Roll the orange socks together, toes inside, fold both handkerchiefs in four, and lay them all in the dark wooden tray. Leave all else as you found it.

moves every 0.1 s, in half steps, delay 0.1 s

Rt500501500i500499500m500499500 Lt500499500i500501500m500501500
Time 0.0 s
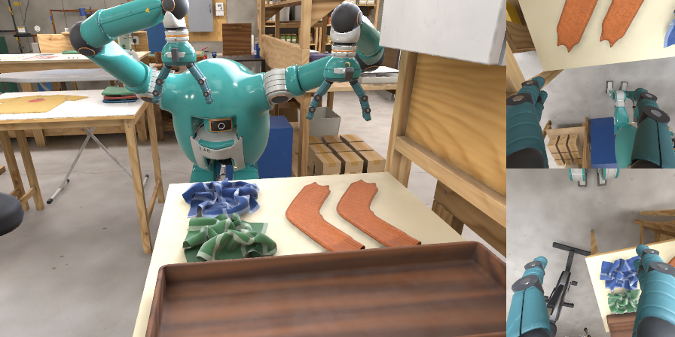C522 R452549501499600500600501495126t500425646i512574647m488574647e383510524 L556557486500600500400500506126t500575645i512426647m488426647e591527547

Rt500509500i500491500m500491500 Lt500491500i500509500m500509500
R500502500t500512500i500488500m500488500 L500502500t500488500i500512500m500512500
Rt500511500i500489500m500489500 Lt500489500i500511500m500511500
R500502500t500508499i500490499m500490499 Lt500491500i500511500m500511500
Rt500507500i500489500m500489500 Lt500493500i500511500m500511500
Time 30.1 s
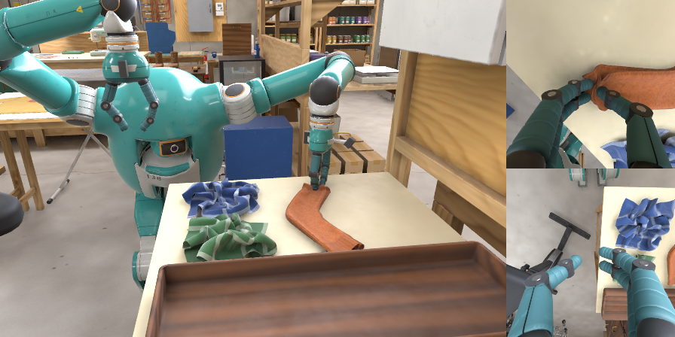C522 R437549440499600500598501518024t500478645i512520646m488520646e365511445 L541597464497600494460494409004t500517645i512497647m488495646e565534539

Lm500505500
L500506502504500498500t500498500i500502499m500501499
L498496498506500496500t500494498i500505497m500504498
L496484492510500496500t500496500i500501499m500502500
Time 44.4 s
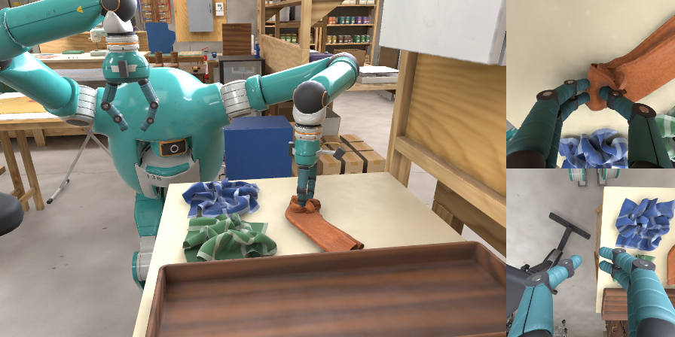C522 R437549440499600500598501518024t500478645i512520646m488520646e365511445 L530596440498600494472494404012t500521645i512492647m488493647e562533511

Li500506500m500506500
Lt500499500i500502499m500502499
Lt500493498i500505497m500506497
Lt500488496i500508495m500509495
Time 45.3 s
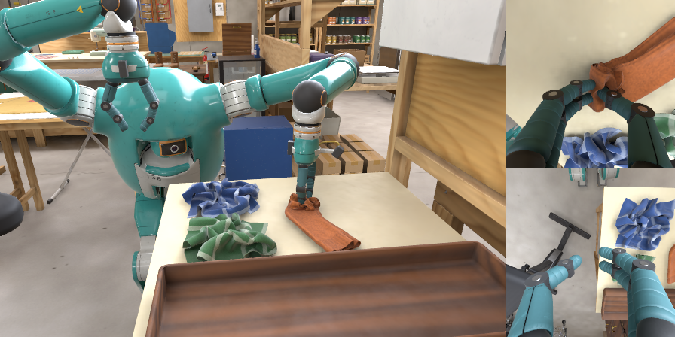C522 R437549440499600500598501518024t500478645i512520646m488520646e365511445 L529595445499600496473495404002t500518644i512499645m488498646e564534516

L493480564506494498500
L493476548510490498500
L492470514518482498500
L490466482526474498500e477468436
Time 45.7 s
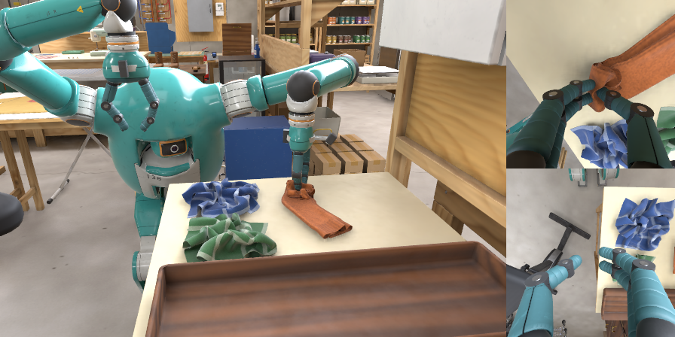C522 R437549440499600500598501518024t500478645i512520646m488520646e365511445 L528591457500600502479502402002t500517644i512499645m488498646e564534519

L489466458536466499500
L491472448542460499500
L495486446544456501500
L503498448544454505500
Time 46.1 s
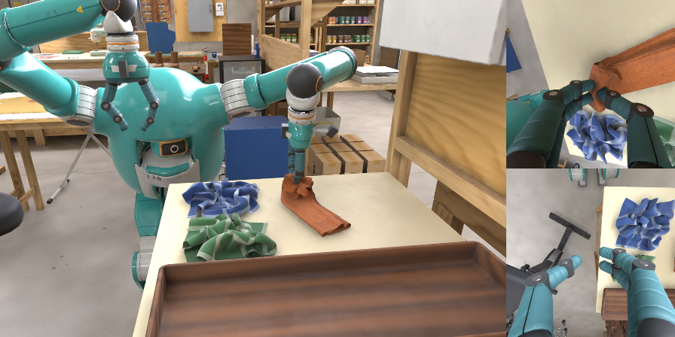C522 R437549440499600500598501518024t500478645i512520646m488520646e365511445 L525584448497596529505529404001t500517644i512499645m488498646e555527498

L515510450542456509500
L523518454538460509500
L525524456530466509500
L523528464522476506500e463532441
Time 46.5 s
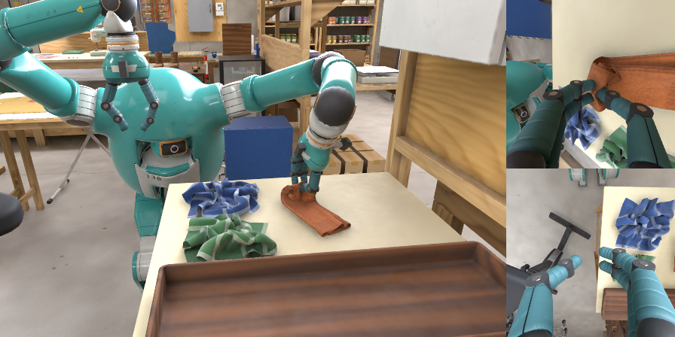C522 R437549440499600500598501518024t500478645i512520646m488520646e365511445 L528587437476581554532559426001t500516644i512499645m488498646e546533480

L516524474514486504500e467518461
L510514484506492502500e476506476
Le490500492
L502500498
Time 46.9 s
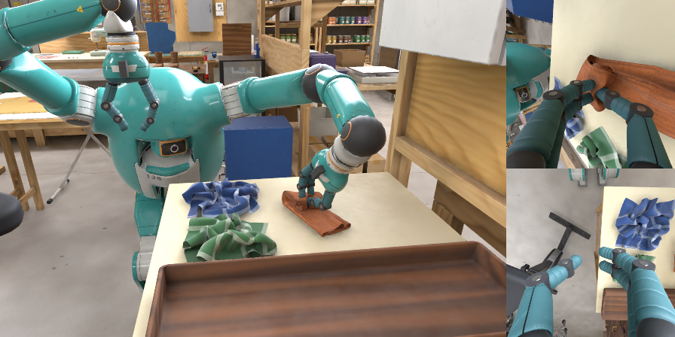C522 R437549440499600500598501518024t500478645i512520646m488520646e365511445 L531590434470576558535565433001t500516644i512499645m488498646e541536474

L500500498498500500500
hold
L500500500
Lt500491496i500506497m500508496
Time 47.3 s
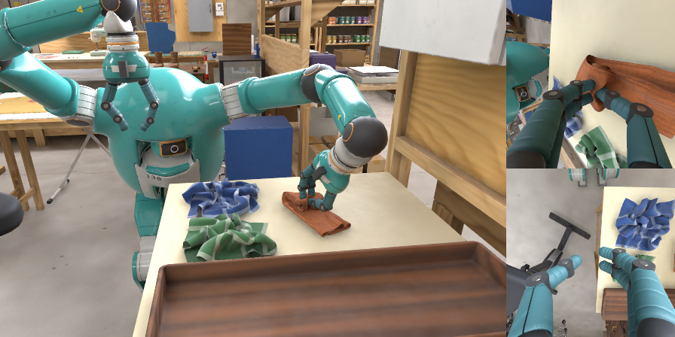C522 R437549440499600500598501518024t500478645i512520646m488520646e365511445 L531590434470577557535564432001t500516644i512499645m488498646e541536474

Lt500497499i500496500m500498499
Lt500505501i500484502m500484501
Lt500509501i500478501m500479500
Lt500510502i500479501m500479501
Lt500506501i500488500m500487500
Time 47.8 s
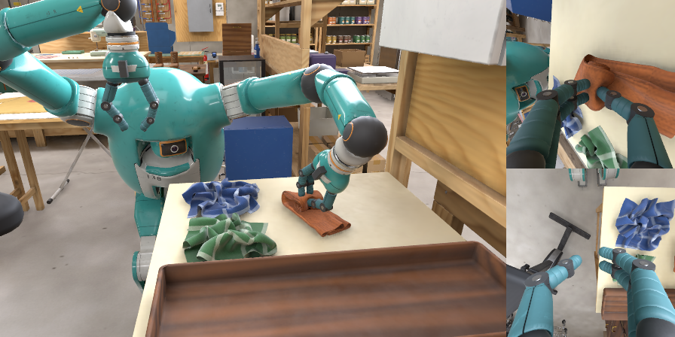C522 R437549440499600500598501518024t500478645i512520646m488520646e365511445 L531590434470577557535564432021t500521645i512484647m488484646e541535474

Lm500495500
hold
L500498498498502500500
L502492494496506498500
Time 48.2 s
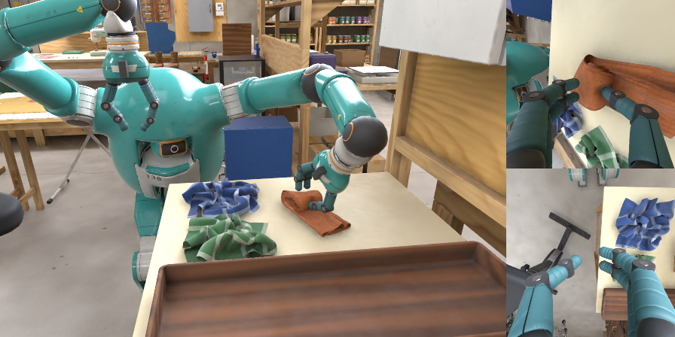C522 R437549440499600500598501518024t500478645i512520646m488520646e365511445 L531590433470577557535564432033t500525646i512476647m488476646e541535474

L504482492490512496500
L504472490478522492500
L502464494468530487500
L498462504462528485500
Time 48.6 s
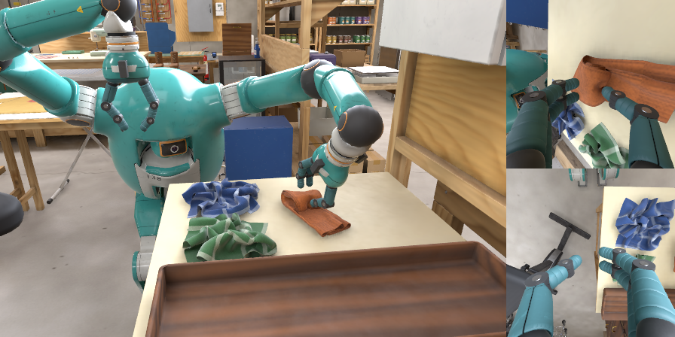C522 R437549440499600500598501518024t500478645i512520646m488520646e365511445 L532585431483586548527551418033t500525646i512476646m488476646e542529478

L492468518458516483500
L483480534454498483500
L475490544452482483500e566502607
L473496548452474483500e564526603
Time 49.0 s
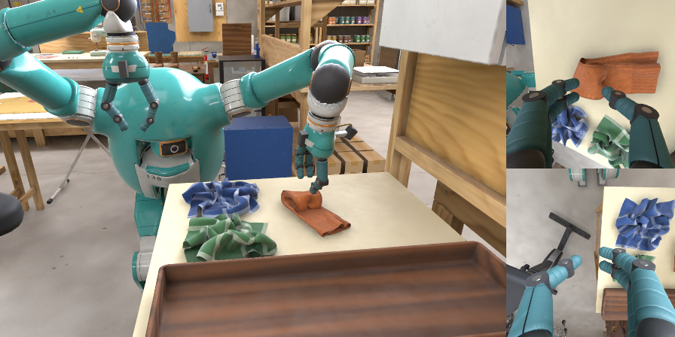C522 R437549440499600500598501518024t500478645i512520646m488520646e365511445 L529580437497599516531517407033t500525646i512476646m488476646e554524499

L477496544458474485500e549534583
L481498534468480489500e531528559
L488500520482488494500e515516532
L494500508494494498500
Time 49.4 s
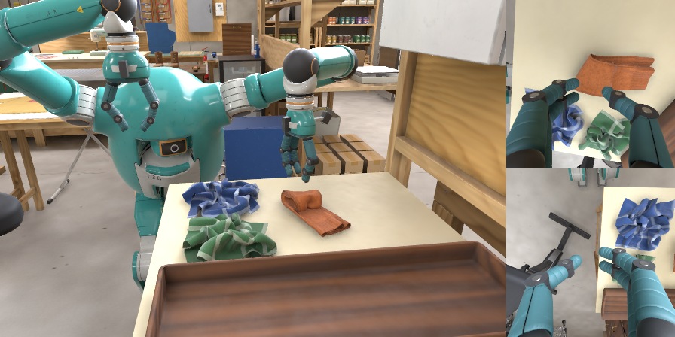C522 R437549440499600500598501518024t500478645i512520646m488520646e365511445 L525579443505600491546490412033t500525646i512476646m488476646e561529512

hold
hold
L502514504502508502500
L506530510504518502500
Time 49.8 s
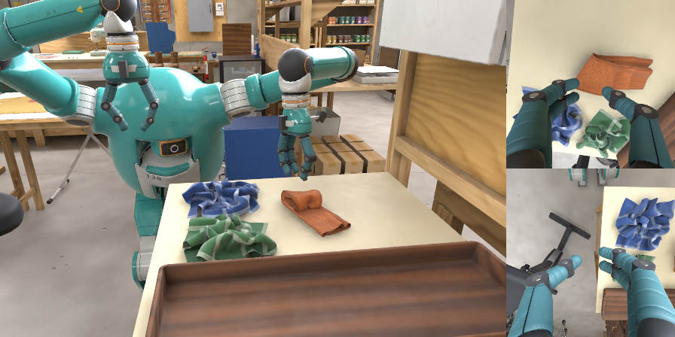C522 R437549440499600500598501518024t500478645i512520646m488520646e365511445 L525580444505600491546490412033t500525646i512476646m488476646e562530512

L508548514506530502500
L508560514506536502500
L506556512504528502500
L504544508502516502500
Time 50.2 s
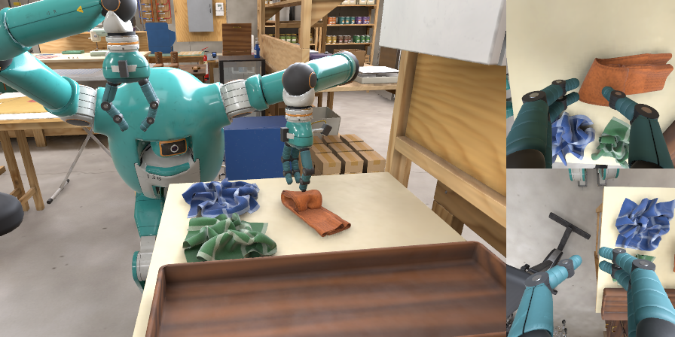C522 R437549440499600500598501518024t500478645i512520646m488520646e365511445 L527590446502600495526494404033t500525646i512476646m488476646e563533515

L500530504
L500518500500502500500
L500510500
hold
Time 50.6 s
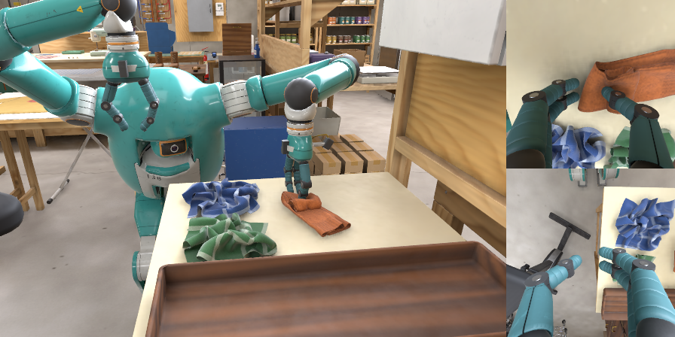C522 R437549440499600500598501518024t500478645i512520646m488520646e365511445 L527595447501600494521494402032t500524645i512476646m488476646e564534515

hold
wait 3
Lt500496500i500505500m500505500
hold
hold
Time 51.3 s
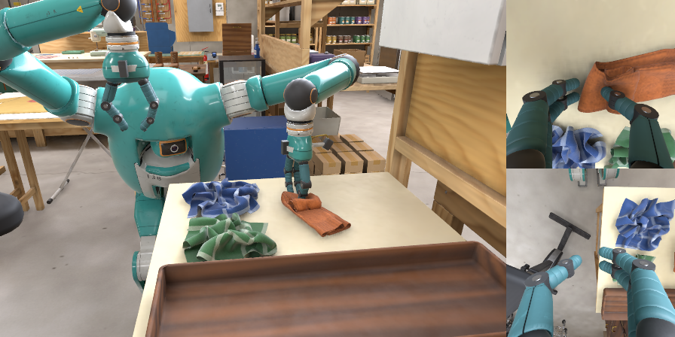C522 R437549440499600500598501518024t500478645i512520646m488520646e365511445 L527595447501600494521494402027t500522645i512478647m488478646e564534515

Lt500496500i500505500m500505500
Li500505500m500505500
Lt500497501i500505500
Lt500497501i500505500m500505500
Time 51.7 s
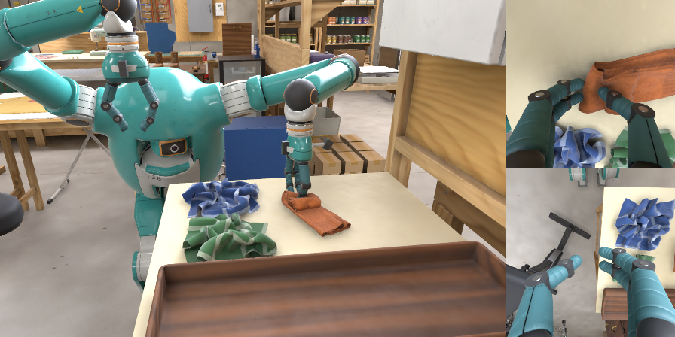C522 R437549440499600500598501518024t500478645i512520646m488520646e365511445 L527596447501600494521494402019t500519645i512484647m488483647e564534515

Lt500496500i500505500m500505500
Lt500495500i500505500m500505500
Lt500494500i500505500m500505500
Li500505500m500505500
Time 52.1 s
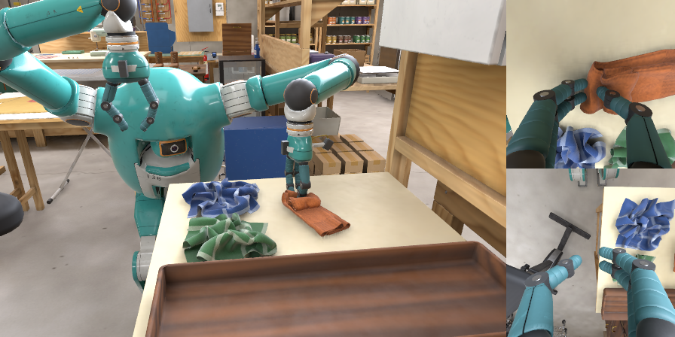C522 R437549440499600500598501518024t500478645i512520646m488520646e365511445 L527596447501600494521494402011t500516646i512489647m488488647e564534515

Lt500499500i500505500m500505500
Li500505500m500506500
Li500506500m500506500
Li500506500m500506500
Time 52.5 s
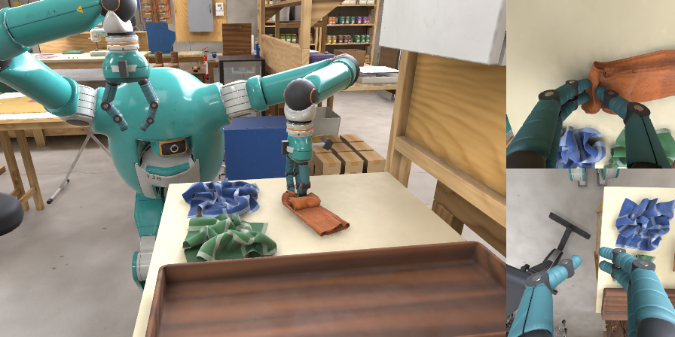C522 R437549440499600500598501518024t500478645i512520646m488520646e365511445 L527595447501600494521494402005t500516646i512494647m488493648e564534515

Li500506499m500507499
Lt500496498i500503498m500504498
Lt500490497i500506497m500507497
Lt500486495i500509496m500510495
